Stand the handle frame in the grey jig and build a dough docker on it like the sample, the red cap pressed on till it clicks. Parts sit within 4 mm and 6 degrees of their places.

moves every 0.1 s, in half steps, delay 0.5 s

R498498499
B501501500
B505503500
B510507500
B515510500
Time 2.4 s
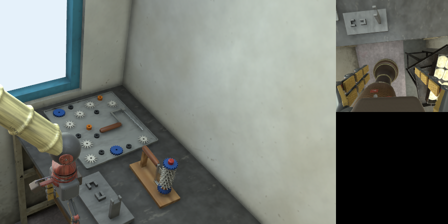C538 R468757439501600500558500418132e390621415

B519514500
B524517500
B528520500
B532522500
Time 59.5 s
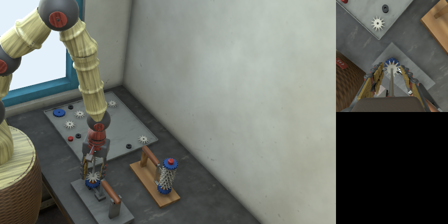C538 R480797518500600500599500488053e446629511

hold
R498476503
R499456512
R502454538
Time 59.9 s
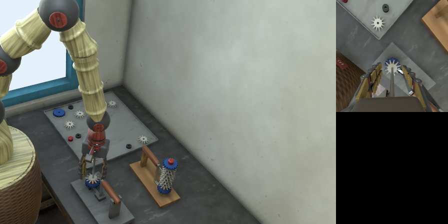C538 R480798518500600500599500488064e446630511

R504468567500502500469
R507492591500506500500
R507510598500512500500
R502524597500516500500
R501528596503516500500
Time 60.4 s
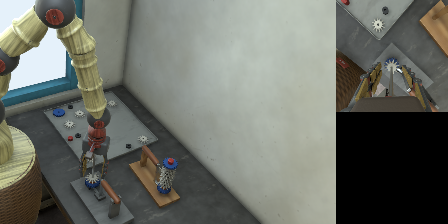C538 R480795518500600500599500488064e442627511

R496532595503518500500
R499532595503518500500
R501532596503518500500
R501534589503516500500
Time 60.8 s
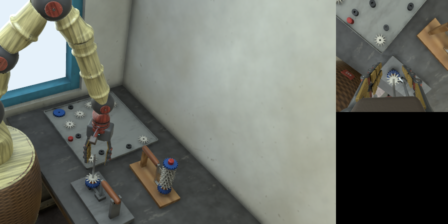C538 R482791535500600499599500484064e440627520

R500536566
R500534539
R500522514
R499506502
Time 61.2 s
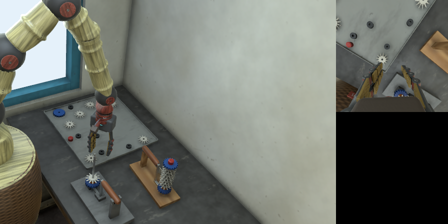C538 R482798556500600499596500472056e444633534

hold
hold
hold
hold
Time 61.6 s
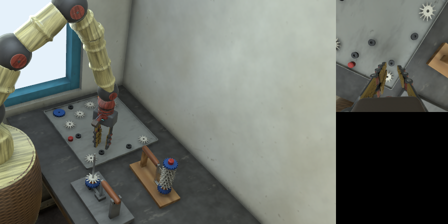C538 R482804570500600499594500465034e447640544

hold
hold
R501496496
hold
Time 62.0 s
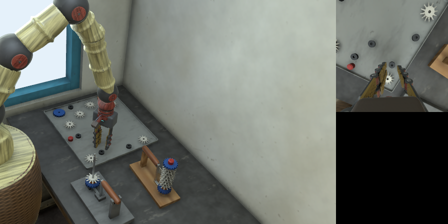C538 R482806571500600500594500465034e448641545

hold
hold
R501514498
R501530498
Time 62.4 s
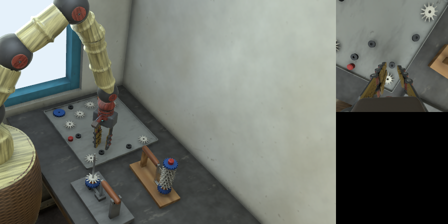C538 R482806571500600500594500465034e448641545

R500538497
R501532498
R498522496
R498514496
R500506497
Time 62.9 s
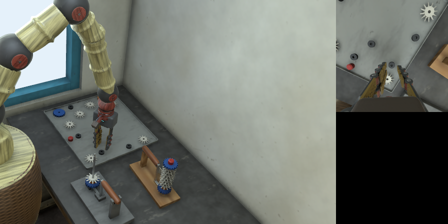C538 R482806571500600500594500465034e448642545

hold
R501500498500500500490
R501500498500500500490
R500500497500500500490
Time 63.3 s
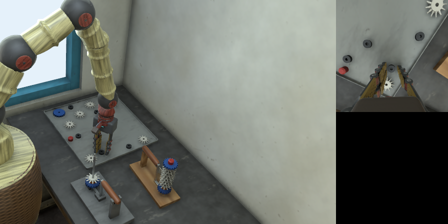C538 R482814571500600500594500465034e452647548

hold
R498500499500500500470
hold
hold
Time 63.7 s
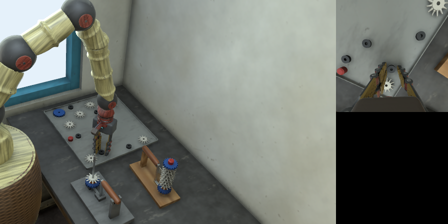C538 R482815571500600500594500465034e453648549

hold
hold
hold
hold
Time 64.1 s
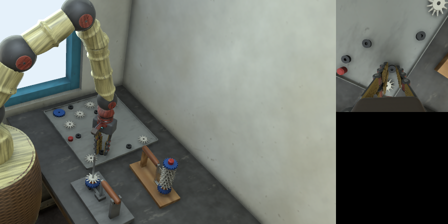C538 R482816571500600500594500465023e453648549

hold
hold
hold
hold
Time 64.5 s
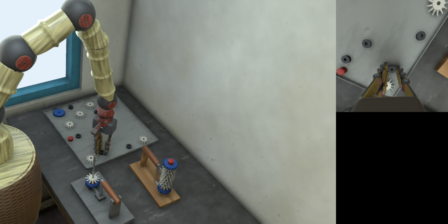C538 R482816571500600500594500465023e453648549

hold
R501470496
R501440488
R501418464
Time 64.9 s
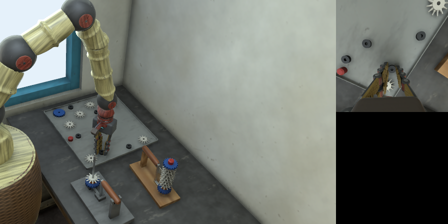C538 R482816571500600500594500465022e453648549

R499414438
R503414423
R504414422
R503416423499500502500
R503416423
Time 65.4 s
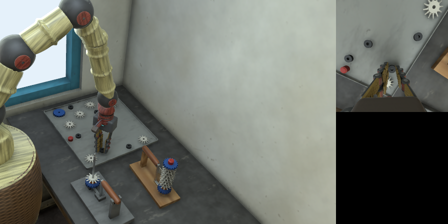C538 R483810571501600500594499465022e450644546

R502416421
R502416421
R501416422
R503418426
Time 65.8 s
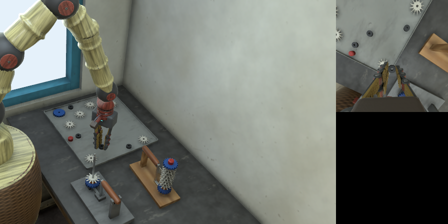C538 R483793557501600501594500465022e441630531

R502430435
R502448452
R501470474
hold
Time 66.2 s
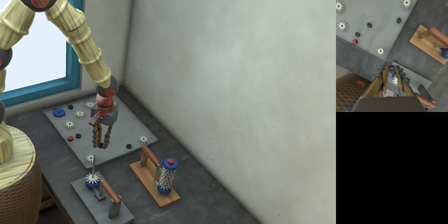C538 R483776541500600501594500465022e428620517

hold
R498498499
hold
hold
